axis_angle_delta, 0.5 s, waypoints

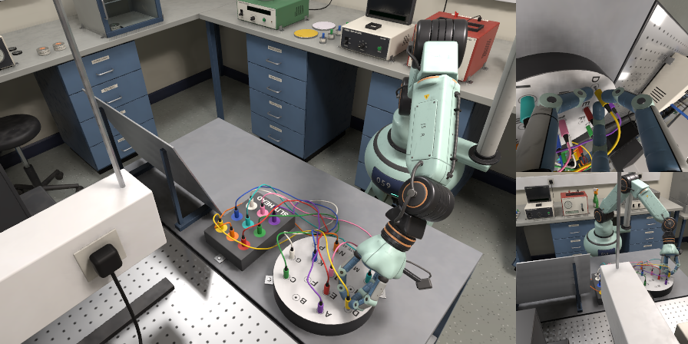R 624 207 76, 57 -16 -80, 78 -18 60, 13, tips 0 -23 147, 10 2 143, -11 0 143. Base. Camera 1043 398 766, -53 -57 -63, -70 71 -4

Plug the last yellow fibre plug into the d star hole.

position: -0.1 0.1 -0.7; rotation: -0.43 0.88 0.20 0.2; gripper: 0.0; thumb: 0.0 0.0 0.0; index: 0.3 0.2 -0.1; middle: -0.3 0.3 -0.1
base: 0.0 0.0 0.0
